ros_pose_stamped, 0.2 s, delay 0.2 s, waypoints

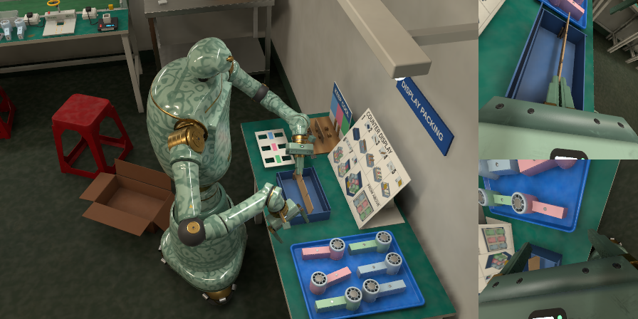R 459 -315 123, 42 7 -91, -69 -63 -37, 110. L 448 23 73, 12 -77 -62, -90 -35 26, 2. Base. Camera 497 -1319 1489, -16 69 -71, 98 20 -2
right_pose: {position: {x: 0.4589, y: -0.3152, z: 0.1228}, orientation: {x: -0.885, y: 0.413, z: -0.177, w: 0.124}}
right_gripper: {position: 0.1100}
left_pose: {position: {x: 0.4480, y: 0.0229, z: 0.0729}, orientation: {x: 0.775, y: -0.460, z: 0.277, w: 0.334}}
left_gripper: {position: 0.0020}
base: {forward: 0.0000, left: 0.0000, turn_left: 0.000}

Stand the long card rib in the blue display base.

right_pose: {position: {x: 0.4592, y: -0.3154, z: 0.1229}, orientation: {x: -0.885, y: 0.413, z: -0.177, w: 0.124}}
left_pose: {position: {x: 0.4494, y: 0.0234, z: 0.0698}, orientation: {x: 0.777, y: -0.458, z: 0.277, w: 0.332}}
left_gripper: {position: 0.0002}
